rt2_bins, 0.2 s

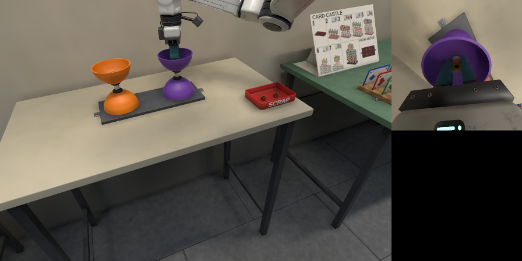R 820 114 142, 0 0 -100, -93 36 0, 24. Base. Camera 20 346 461, 74 -27 -61, -38 -92 -5

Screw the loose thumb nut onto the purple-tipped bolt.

0 128 128 128 128 129 124 149 128 128 128
